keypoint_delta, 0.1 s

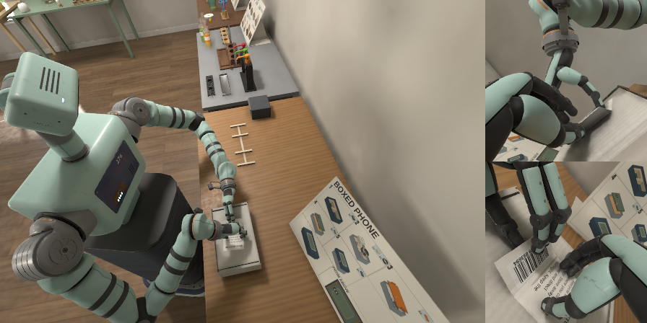R -108 827 288, 1 100 0, 98 -1 18, 40, tips 13 13 104, 18 66 105, 3 66 105. L -119 814 347, 14 64 -76, -11 77 63, 13, tips 13 -26 105, 18 -52 106, 3 -52 105. Base. Camera 1692, -7 79 60, 100 9 0

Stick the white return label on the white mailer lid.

R500500500496501499505501501t500500500i500500501m501501499 L499499505500504504501498498t500500500i500499500m500500500 B500500500
